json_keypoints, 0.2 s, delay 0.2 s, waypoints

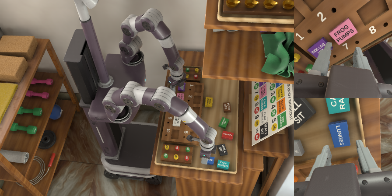R 517 -321 844, -2 1 -100, -10 -100 -1, 54. L 331 62 874, -1 -1 -100, -74 -68 1, 47. Base. Camera 514 -1093 2443, -18 56 -81, 98 17 -10
{"right": {"points": [519.8, -321.7, 963.5, 520.9, -283.7, 843.8, 513.8, -357.3, 843.2]}, "left": {"points": [332.3, 62.9, 994.0, 306.5, 39.6, 874.4, 355.5, 84.8, 873.6]}, "base": [0.0, 0.0, 0.000]}

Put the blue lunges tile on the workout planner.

{"right": {"points": [534.7, -319.9, 954.9, 537.2, -282.1, 835.2, 530.1, -355.7, 834.6]}, "left": {"points": [322.0, 163.8, 993.6, 308.4, 133.0, 873.7, 333.8, 194.7, 873.6]}, "base": [-0.2, 0.1, 0.000]}
